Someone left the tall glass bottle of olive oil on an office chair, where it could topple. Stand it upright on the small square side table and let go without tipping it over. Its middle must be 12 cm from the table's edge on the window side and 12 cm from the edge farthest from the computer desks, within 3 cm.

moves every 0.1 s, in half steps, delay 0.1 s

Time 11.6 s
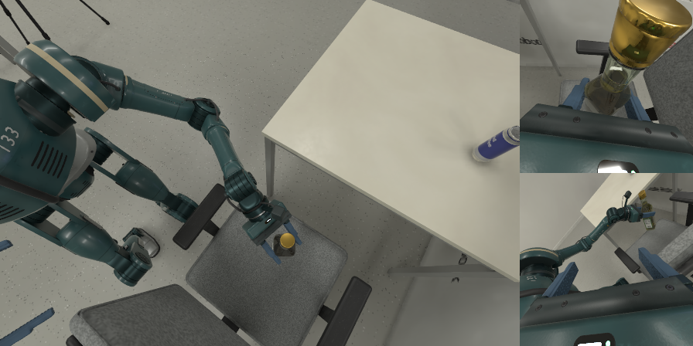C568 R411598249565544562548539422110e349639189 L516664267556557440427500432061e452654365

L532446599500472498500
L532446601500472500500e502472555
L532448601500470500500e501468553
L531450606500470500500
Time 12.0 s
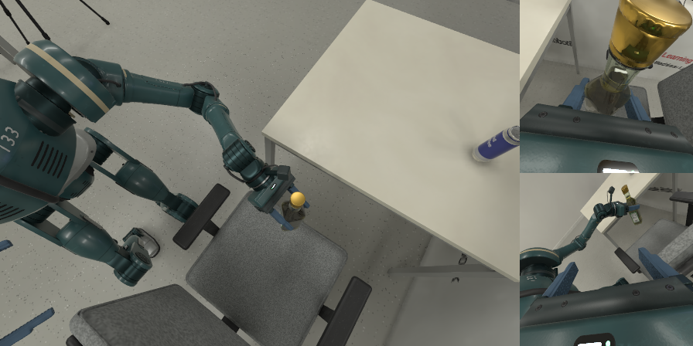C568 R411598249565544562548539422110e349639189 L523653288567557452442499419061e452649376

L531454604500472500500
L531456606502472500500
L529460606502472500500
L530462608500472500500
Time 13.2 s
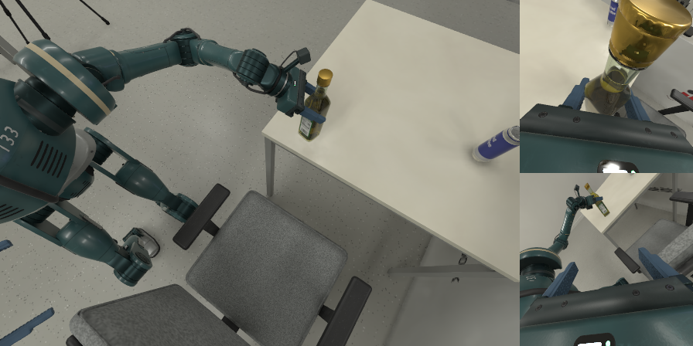C568 R411598249565544562548539422110e349639189 L540636354582557490489499401061e441632405

L516520572
L509528551
L506530533500498500500
L503530518
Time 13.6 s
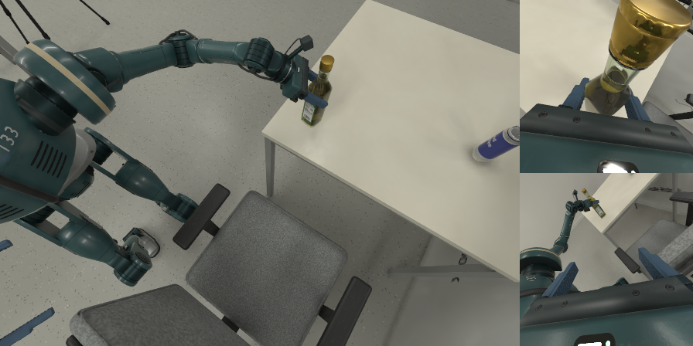C568 R411598249565545562548539422110e349639189 L543642366582557492490500400061e436636406

L500526508
L499520502
L500516500
L500514500
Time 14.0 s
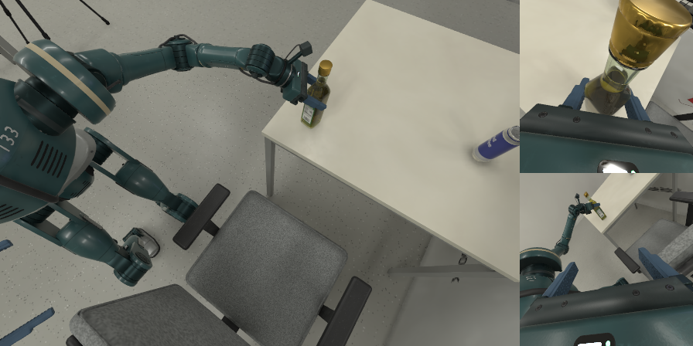C568 R411598249565545562548539422110e349639189 L543647367582557492491500400061e435639406

L498512500
L498506500
hold
hold
L500508500500500502526
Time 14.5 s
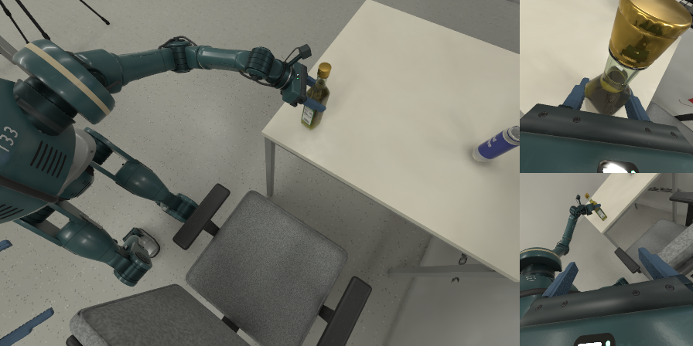C568 R411598249565544562548539422110e349639189 L543648367582556492491500400061e434640406

hold
hold
hold
hold
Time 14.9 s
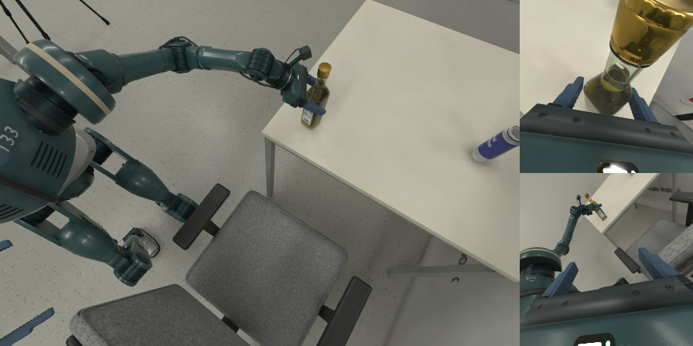C568 R411598249565544562548539422110e349639189 L543649367582557492491500400087e434640405

hold
L492496502500500500523
L480486503
L462472504
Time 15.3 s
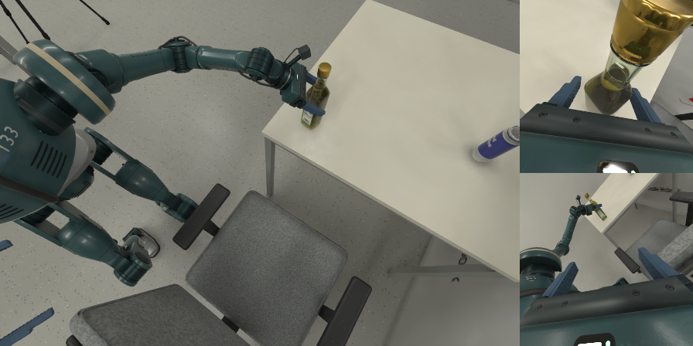C568 R411598249565545562548539422110e349639189 L541648367582557492491500400096e433640406

L442456507
L428444508
L418436509
L418434509
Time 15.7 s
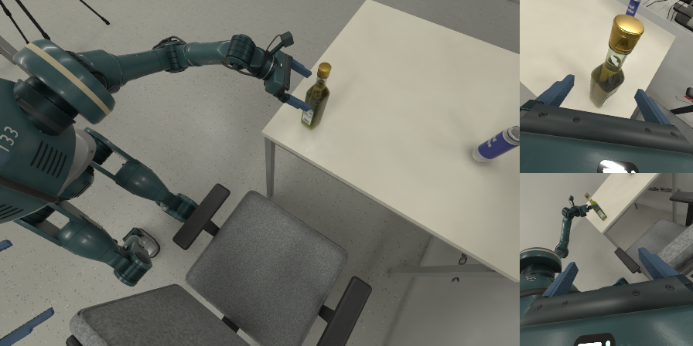C568 R411598249565544562548539422110e349639189 L527637369582557492490500400110e426643408

L423436507
L441448505
L460464504
L476478502
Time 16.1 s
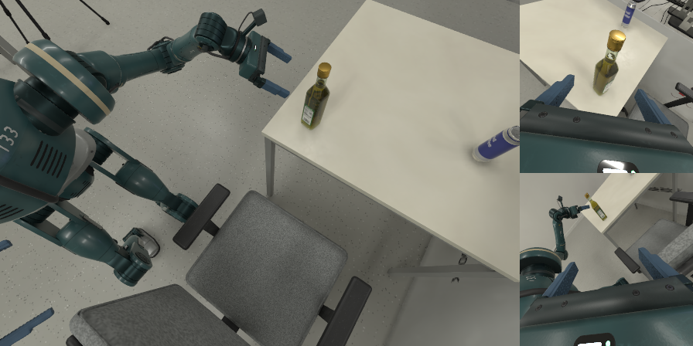C568 R411598249565544562548539422110e349639189 L515626370582557492490500400110e423644409

hold
L498498500
hold
L500500500
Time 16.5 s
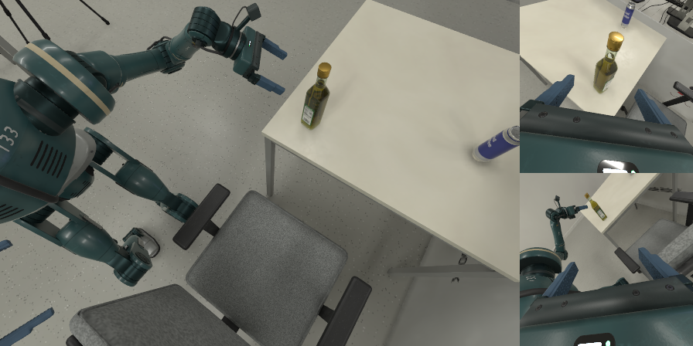C568 R411598249565544562548539422110e349639189 L513625370582557492490499400110e423644409

hold
hold
hold
hold
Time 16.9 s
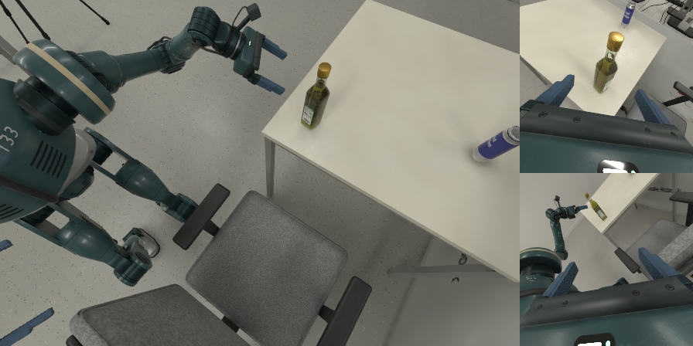C568 R411598249565544562548539422110e349639189 L513625370582557492490499400110e423644409

hold
hold
hold
hold
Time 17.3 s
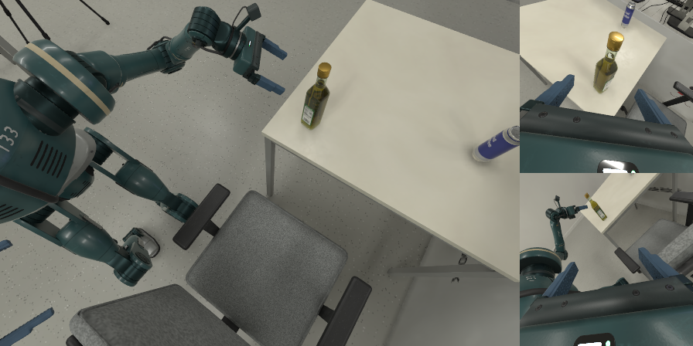C568 R411598249565544562548539422110e349639189 L513625370582557492490499400110e423644409

done
